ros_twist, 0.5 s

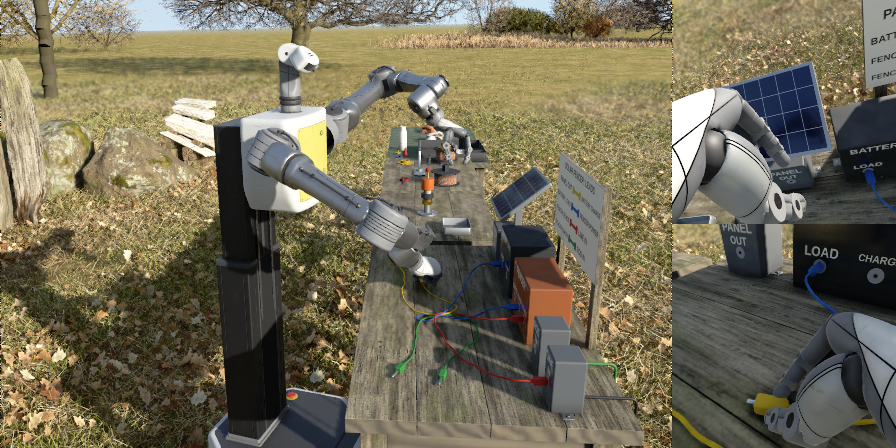R 436 128 20, -29 50 -82, 86 50 0, 2, tips 16 36 134, 18 61 135, 7 48 76, -11 44 68. L 498 339 373, 13 -21 -97, -85 -53 0, 17, tips 15 -27 134, 16 -74 135, 7 -47 80, -11 -44 71. Base. Camera 873 -1774 812, -34 89 -29, 94 35 -2

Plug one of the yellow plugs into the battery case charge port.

right_twist: {linear: {x: 0.008, y: 0.001, z: 0.154}, angular: {x: -0.01, y: 0.01, z: -0.09}}
right_gripper: {position: 0.000}
right_thumb: {thumb_x: -0.002, thumb_y: -0.001, thumb_z: 0.002}
right_index: {index_x: 0.000, index_y: 0.000, index_z: 0.000}
right_middle: {middle_x: 0.000, middle_y: 0.001, middle_z: -0.008}
right_ring: {ring_x: 0.000, ring_y: 0.002, ring_z: -0.010}
left_twist: {linear: {x: 0.000, y: 0.000, z: 0.000}, angular: {x: 0.00, y: 0.00, z: 0.00}}
left_gripper: {position: 0.017}
left_thumb: {thumb_x: 0.000, thumb_y: 0.000, thumb_z: 0.000}
left_index: {index_x: 0.000, index_y: 0.000, index_z: 0.000}
left_middle: {middle_x: 0.000, middle_y: 0.000, middle_z: 0.000}
left_ring: {ring_x: 0.000, ring_y: 0.000, ring_z: 0.000}
cmd_vel: {linear: {x: 0.000, y: 0.000}, angular: {z: 0.000}}
